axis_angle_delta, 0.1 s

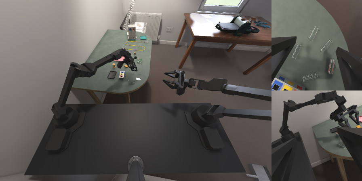R 244 -190 1067, 34 94 -5, 93 -35 -9, 66. L 495 -5 918, 10 -47 -88, -97 -23 1, 66. Camera -136 -1 1494, 55 -1 -83, -1 -100 0

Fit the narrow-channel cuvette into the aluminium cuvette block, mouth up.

right position: 0.0 0.0 0.0
left position: 0.0 0.1 0.0; rotation: 0.33 -0.51 -0.79 1.3; gripper: 3.3
